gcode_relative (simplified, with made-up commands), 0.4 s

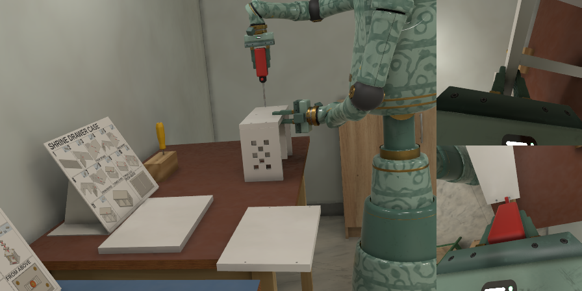R 443 -309 1164, 0 0 -100, 100 -6 0, 42. L 393 -100 991, 95 -31 0, 0 1 -100, 17. Base. Camera 302 1728 1297, 16 -96 -21, -98 -14 -11

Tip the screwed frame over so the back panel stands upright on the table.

T1 G91 G1 X-0.7 Y-1.1 Z-3.0 A0.0 B0.0 C0.0 S31.8
T2 G91 G1 X0.0 Y0.0 Z0.0 A0.0 B0.0 C0.0 S0.0
